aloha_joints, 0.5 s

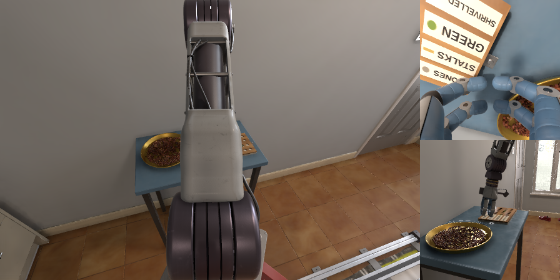R joints 67 55 102 25 17 -156, 472 -534 46, 17 -8 -98, 42 91 0, 6, tips 18 -11 130, 18 11 130, -18 12 130, -18 -12 130. Torso joints 527. Head -69 42. Camera 173 112 707, 27 -70 -66, -93 -36 0
[1.171, 0.954, 1.772, 0.438, 0.297, -2.717, 0.05, 0.018, -0.011, 0.130, 0.018, 0.011, 0.130, -0.018, 0.012, 0.130, -0.018, -0.012, 0.130, 0.527, -1.198, 0.727]

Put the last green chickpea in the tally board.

[0.968, 0.968, 1.767, 0.470, 0.286, -2.721, 0.05, 0.018, -0.012, 0.130, 0.018, 0.011, 0.131, -0.018, 0.012, 0.130, -0.018, -0.012, 0.130, 0.528, -1.197, 0.728]
